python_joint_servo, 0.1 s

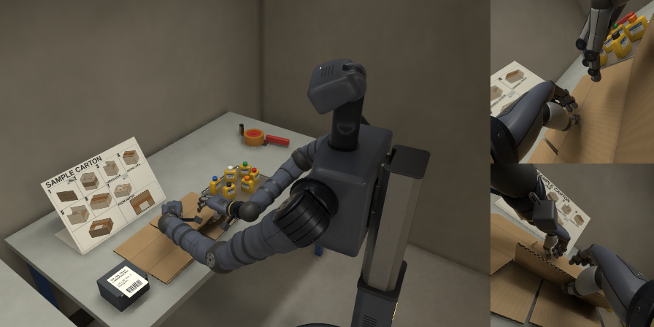R joints 44 26 -89 99 -27 -83 99, 556 -70 70, 56 -8 -83, 82 -11 56, 48, tips 15 22 127, 21 81 128, 4 90 125, -13 95 122, -28 96 107. L joints 41 1 -32 44 80 -37 -69, 672 -44 34, 25 -37 -89, -49 74 -45, 9, tips 15 -35 124, 21 -60 125, 4 -59 125, -12 -60 122, -28 -62 109. Torso joints 724. Base. Camera -181 923 1088, 41 -73 -54, -88 -48 -2
right.servo_j([0.773, 0.445, -1.557, 1.730, -0.463, -1.440, 1.731])
right.gripper.move(0.048)
right.move_thumb(0.015, 0.022, 0.127)
right.move_index(0.021, 0.081, 0.128)
right.move_middle(0.004, 0.090, 0.125)
right.move_ring(-0.013, 0.095, 0.122)
right.move_little(-0.028, 0.096, 0.107)
left.servo_j([0.720, 0.013, -0.562, 0.766, 1.388, -0.649, -1.212])
left.gripper.move(0.009)
left.move_thumb(0.015, -0.035, 0.124)
left.move_index(0.021, -0.060, 0.125)
left.move_middle(0.004, -0.059, 0.125)
left.move_ring(-0.012, -0.060, 0.122)
left.move_little(-0.028, -0.062, 0.109)
torso.move(0.724)
base.move(0.000, 0.000, 0.000)

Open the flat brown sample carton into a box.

right.servo_j([0.758, 0.440, -1.562, 1.722, -0.477, -1.442, 1.739])
right.gripper.move(0.036)
right.move_thumb(0.016, 0.032, 0.126)
right.move_index(0.021, 0.079, 0.128)
right.move_middle(0.004, 0.089, 0.125)
right.move_little(-0.028, 0.095, 0.107)
left.servo_j([0.717, 0.008, -0.557, 0.735, 1.398, -0.652, -1.240])
left.gripper.move(0.034)
left.move_thumb(0.018, -0.010, 0.127)
left.move_index(0.021, -0.060, 0.126)
left.move_ring(-0.012, -0.061, 0.122)
